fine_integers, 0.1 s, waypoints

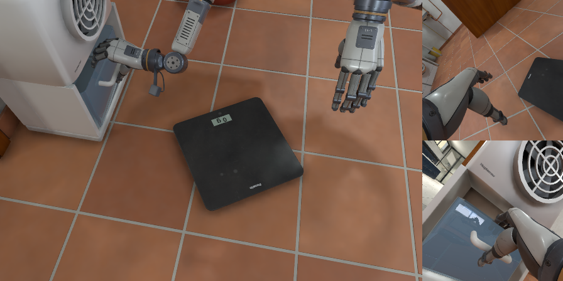R 279 -538 170, 1 -78 -63, 1 -63 78, 61, tips 15 -14 122, 21 65 125, 4 59 125, -13 61 122, -28 72 109. L 371 72 339, 0 0 -100, -100 0 0, 96, tips 15 12 123, 21 -106 124, 4 -106 125, -13 -107 122, -28 -104 102. Camera 893 -107 920, -50 -9 -86, -18 98 0
27908,-53797,16983,22542,172,10,6079,1496,-1365,12249,2076,6507,12522,358,5922,12501,-1268,6102,12160,-2776,7238,10911,37053,7216,33949,22213,-22212,8,9600,1506,1198,12309,2111,-10565,12424,401,-10619,12530,-1255,-10690,12154,-2815,-10436,10223

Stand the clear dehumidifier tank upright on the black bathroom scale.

27907,-53797,16783,22537,179,-5,5755,1492,-1200,12307,2076,6481,12523,357,5475,12503,-1219,5860,12162,-2779,7341,10912,37038,7306,33858,22214,-22214,2,9600,1506,1198,12309,2111,-10565,12424,401,-10618,12530,-1255,-10692,12154,-2815,-10436,10223
